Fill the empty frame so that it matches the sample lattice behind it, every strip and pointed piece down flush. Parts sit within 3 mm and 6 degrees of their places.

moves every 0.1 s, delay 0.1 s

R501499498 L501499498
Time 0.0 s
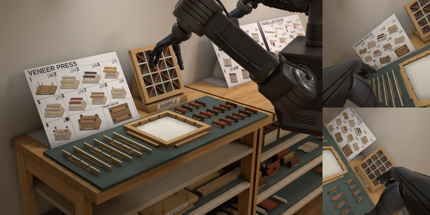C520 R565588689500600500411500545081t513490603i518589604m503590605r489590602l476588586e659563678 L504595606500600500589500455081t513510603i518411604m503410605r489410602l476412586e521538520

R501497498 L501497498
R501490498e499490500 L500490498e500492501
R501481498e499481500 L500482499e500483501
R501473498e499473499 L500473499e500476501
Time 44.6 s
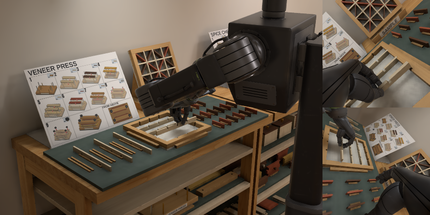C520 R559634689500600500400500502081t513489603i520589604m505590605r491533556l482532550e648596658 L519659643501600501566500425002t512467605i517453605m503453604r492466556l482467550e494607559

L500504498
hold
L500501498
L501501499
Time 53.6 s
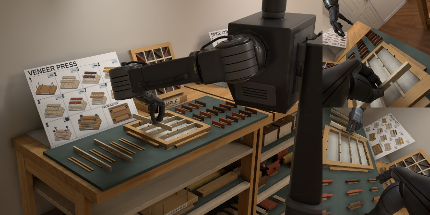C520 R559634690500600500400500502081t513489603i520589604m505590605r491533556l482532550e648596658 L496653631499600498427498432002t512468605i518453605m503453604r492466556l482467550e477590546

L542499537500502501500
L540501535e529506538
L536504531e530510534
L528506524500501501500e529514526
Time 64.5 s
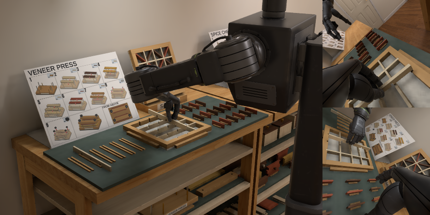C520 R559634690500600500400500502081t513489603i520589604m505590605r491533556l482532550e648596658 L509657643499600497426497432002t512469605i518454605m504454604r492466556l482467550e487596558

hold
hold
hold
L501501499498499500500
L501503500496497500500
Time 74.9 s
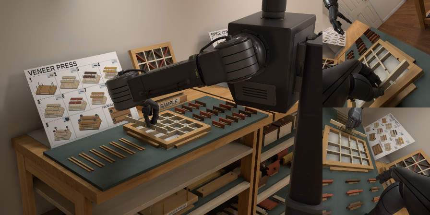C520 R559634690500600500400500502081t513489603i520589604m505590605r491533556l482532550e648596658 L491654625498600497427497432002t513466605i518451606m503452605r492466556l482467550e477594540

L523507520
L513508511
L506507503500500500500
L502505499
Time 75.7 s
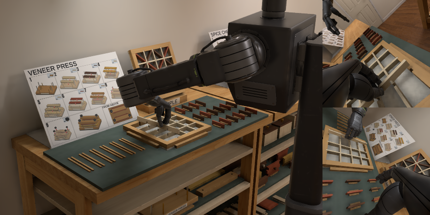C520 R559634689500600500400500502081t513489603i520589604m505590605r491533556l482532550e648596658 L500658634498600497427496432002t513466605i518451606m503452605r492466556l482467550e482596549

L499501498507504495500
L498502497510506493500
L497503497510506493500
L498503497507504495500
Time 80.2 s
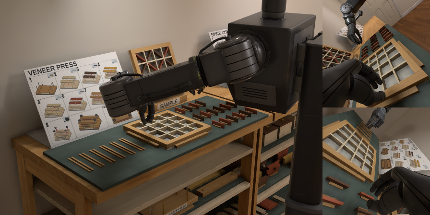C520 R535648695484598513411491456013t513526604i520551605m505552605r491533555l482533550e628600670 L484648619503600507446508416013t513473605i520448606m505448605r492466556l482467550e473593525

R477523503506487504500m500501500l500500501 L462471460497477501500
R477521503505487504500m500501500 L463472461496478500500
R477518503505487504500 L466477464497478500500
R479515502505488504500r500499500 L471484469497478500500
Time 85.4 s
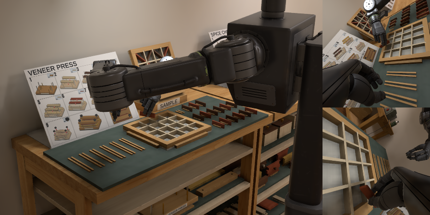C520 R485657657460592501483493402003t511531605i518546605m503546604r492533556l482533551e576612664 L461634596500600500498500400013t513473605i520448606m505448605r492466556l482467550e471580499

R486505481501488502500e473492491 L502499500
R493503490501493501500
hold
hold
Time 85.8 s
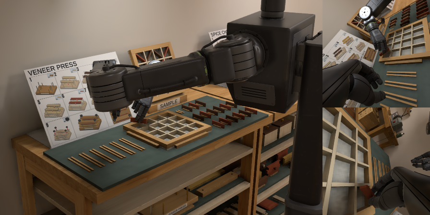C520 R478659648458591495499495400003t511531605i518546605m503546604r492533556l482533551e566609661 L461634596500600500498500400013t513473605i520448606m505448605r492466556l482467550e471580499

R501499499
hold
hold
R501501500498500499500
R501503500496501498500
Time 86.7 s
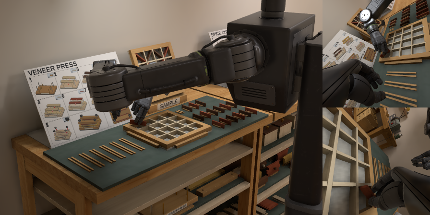C520 R478661648460591492499491400003t511531605i518546605m503546604r492533556l482533551e564609661 L461634596500600500498500400013t513473605i520448606m505448605r492466556l482467550e471580500

R503504500
R502504500500500499500
R501504499500500498500
R500504498500500497500
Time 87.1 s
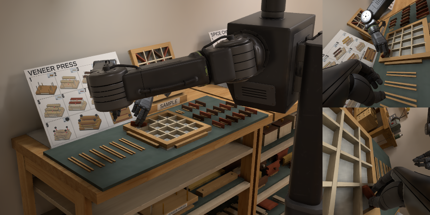C520 R478663648460591492499491400003t511531605i518546605m503546604r492533556l482533551e564609661 L461634596500600500498500400013t513473605i520448606m505448605r492466556l482467550e471580499

R499505499500500495500
R499506500500500494500
R499506499500500494500
R500505499500500495500
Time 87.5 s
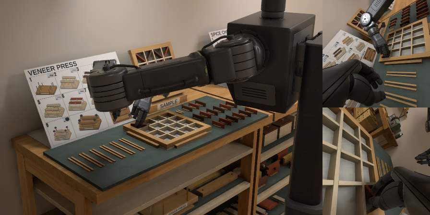C520 R478665648465593492499491400003t511531605i518546605m503546604r492533556l482533551e561608659 L461634596500600500498500400013t513473605i520448606m505448605r492466556l482467550e471580499

R500504499
hold
hold
hold
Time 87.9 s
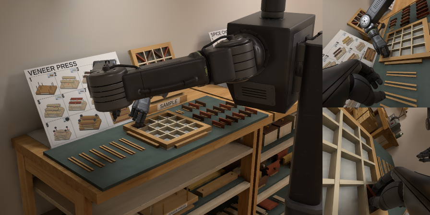C520 R478666648469595492498491400003t511531605i518546605m503546604r492533556l482533551e558608658 L461634596500600500498500400013t513473605i520448606m505448605r492466556l482467550e471580500

hold
Rt500503499
R501500500t500501500i500499500m500499500
Rt500499500i500501500m500501500
R501499501t500499500i500502500m500502500
R501495501t500498500i500502500m500502500e498494504
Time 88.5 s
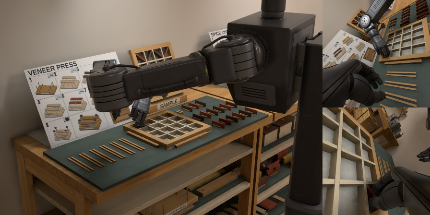C520 R478666648469595492498491400004t511530605i518547606m503547604r492533556l482533551e558608657 L461634596500600500498500400013t513473605i520448606m505448605r492466556l482467550e471580500

R502490500t500498500i500503500m500503500e500491507
R503484501500501500500t500496500i500504500m500503500e504489511
R507480502500502500500t501497500i501503500m501503501e509490514
R517477507499506499500t501498499m501501501
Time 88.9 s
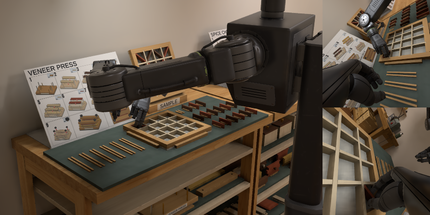C520 R478664649469595492498491400009t511528605i518550605m503550604r492533556l482533551e559605660 L461634596500600500498500400013t513473605i520448606m505448605r492466556l482467550e471580499

R529477513499510498500t501500499m502501501
R543483521498515497500i501500500
R554491526498518497500
R560497529497519497500t501500500
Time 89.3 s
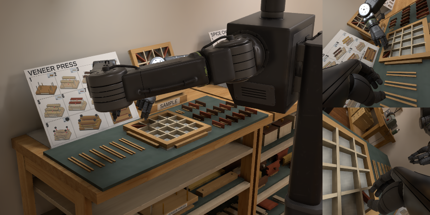C520 R486656653470595495487491401012t512526604i519552606m505551605r492533556l482533551e571603669 L461634596500600500498500400013t513473605i520448606m505448605r492466556l482467550e471580499

R562499530497520497500
R563501530498520497500
R562503530498520496500
R562506530498520496500
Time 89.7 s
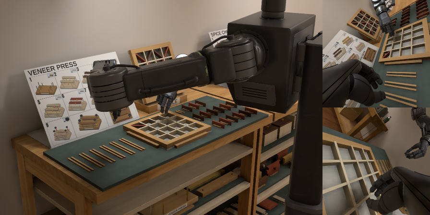C520 R506656663472596499464489407012t512526604i520551606m505551605r492533556l482533551e596601676 L462634596500600500498500400013t513473605i520448606m505448605r492466556l482467550e471580499

R561508529497520496500
R556509527498520497500
R548509523498519497500
R536508517499517497500
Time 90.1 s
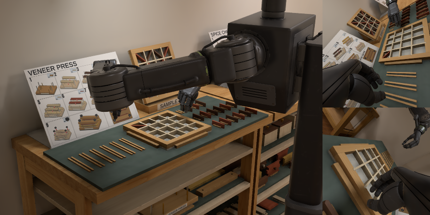C520 R527658674476597503442489419012t513526604i520551606m505551605r492533556l482533551e616593677 L462634596500600500498500400013t513473605i520448606m505448605r492466556l482467550e471580500

R524507511499513497500
R513504506499508498500
hold
hold
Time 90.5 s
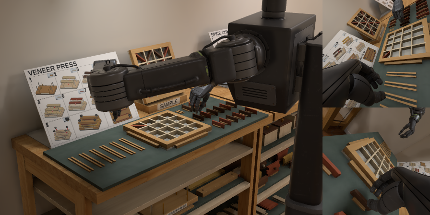C520 R537661679480598505429489430012t513526604i520551606m505551605r492533556l482533551e624587676 L462634596500600500498500400013t513473605i520448606m505448605r492466556l482467550e471580500

hold
hold
R501507498
R500514498
R500516498
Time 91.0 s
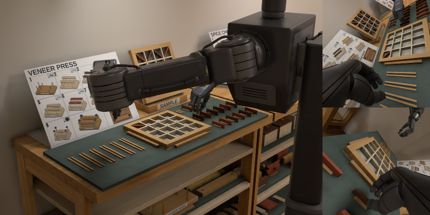C520 R538662679481598505428489431012t513526604i520551606m505551605r492533556l482533551e624587676 L462634596500600500498500400013t513473605i520448606m505448605r492466556l482467550e471580500

R500513498
R501508499
hold
hold
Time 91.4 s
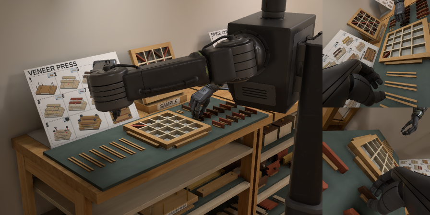C520 R538667679481598505428489431012t513526604i520551606m505551605r492533556l482533551e623591676 L461634596500600500498500400013t513473605i520448606m505448605r492466556l482467550e471580500

hold
Rt500502501i499498500m499498500
Rt500503500i499497499m499497499
Rt500504500m499497499
Rt500506499i499497499m499496499
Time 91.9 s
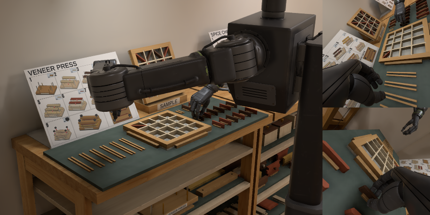C520 R538667679481598505428489431010t513528605i519550605m504550605r492533556l482533551e623591676 L462634596500600500498500400013t513473605i520448606m505448605r492466556l482467550e471580500

hold
Rt501505499i499498500m500497499
Rt501505499m500496498
Rt500506499i499498500
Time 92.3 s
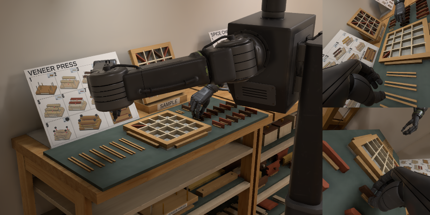C520 R538667679481598505428489431004t513531605i518548605m504547604r492533556l482533551e623591676 L462634596500600500498500400013t513473605i520448606m505448605r492466556l482467550e471580500

Ri499497500m500496498
Rt500507498i499497499
Rt500509497i500495498m500496498
hold
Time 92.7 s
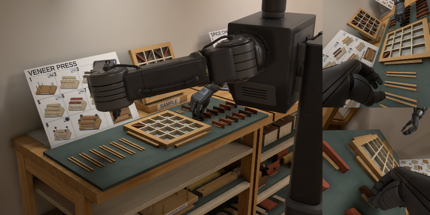C520 R538667679481598505428489431003t512532605i517547605m503547604r492533556l482533551e623591676 L462634596500600500498500400013t513473605i520448606m505448605r492466556l482467550e471580500

hold
R500494498
R499489498501501500500
R496483497501503500500
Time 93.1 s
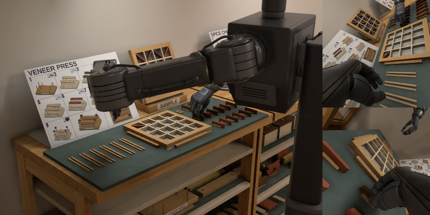C520 R538667679481598505428489431002t512532605i518546605m503547604r492533556l482533551e623591676 L462634596500600500498500400013t513473605i520448606m505448605r492466556l482467550e471580500

R491480495501506500500
R481477490502512500500
R470477485502517500500
R457481478502520500500
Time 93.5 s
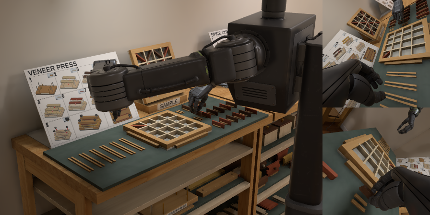C520 R535661678482598508424491436002t512532605i518547605m503547604r492533556l482533551e624587676 L462634596500600500498500400013t513473605i520448606m505448605r492466556l482467550e471580500

R447486474503521501500
R440491472503521501500
R438495471503522501500
R438498471503523502500
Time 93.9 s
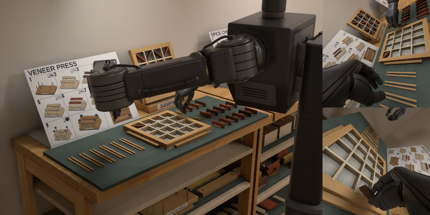C520 R518656670485598515411493455002t512532605i518547605m503547604r492533556l482533551e615592677 L462634596500600500498500400013t513473605i520448606m505448605r492466556l482467550e471580500

R440500472504523502500
R445503475504523501500e444540479
R452506478504522501500
R464507483503519500500
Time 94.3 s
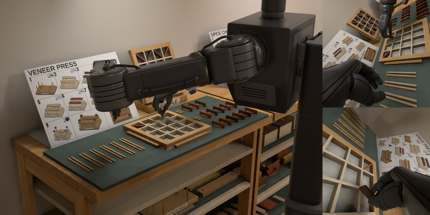C520 R497656661489597522402494480002t512532605i518547605m503547604r492533556l482533551e597607672 L461634596500600500498500400013t513473605i520448606m505448605r492466556l482467550e471580500

R477507487502514500500
R489505493502509500500
hold
R500501499
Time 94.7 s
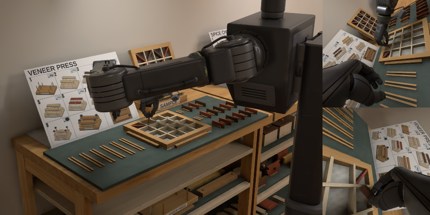C520 R487658657494596526400494498002t512532605i518547605m503547604r492533556l482533551e586614666 L461634596500600500498500400013t513473605i520448606m505448605r492466556l482467550e471580500

hold
hold
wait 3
R502500500
hold
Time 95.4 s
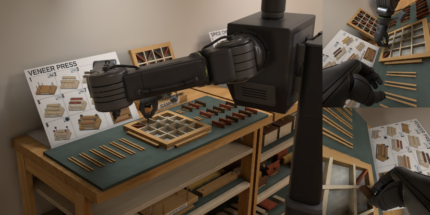C520 R487659657494596527400494500002t512532605i518547605m503547604r492533556l482533551e585615665 L461634596500600500498500400013t513473605i520448606m505448605r492466556l482467550e471580500

hold
hold
R500501500499499499500
R500503501498498499500
R500504501
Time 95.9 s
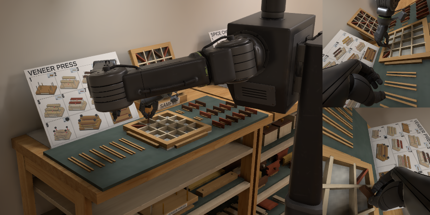C520 R487659657494596527400494499002t512532605i518547605m503547604r492533556l482533551e586615665 L461634596500600500498500400013t513473605i520448606m505448605r492466556l482467550e471580500

R501505500
R502505499
R501504497
R501503498
